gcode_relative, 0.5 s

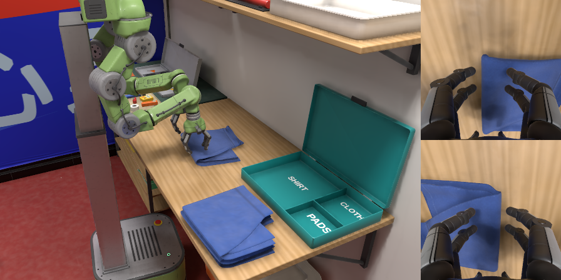R 312 -126 66, 7 0 -100, -100 0 -7, 54, tips 19 -35 147, 18 35 147, -18 35 147, -18 -35 147. L 314 75 67, 8 0 -100, 100 0 8, 54, tips 18 35 147, 18 -35 147, -18 -36 147, -18 35 147. Base. Camera -97 -1543 920, 28 83 -48, 95 -32 -1

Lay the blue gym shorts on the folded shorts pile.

T1 G91 G1 X-0.9 Y0.1 Z-29.3 A-0.1 B0.1 C-0.5 S53.7
T2 G91 G1 X0.0 Y-1.3 Z-28.6 A0.1 B0.1 C-0.5 S53.9
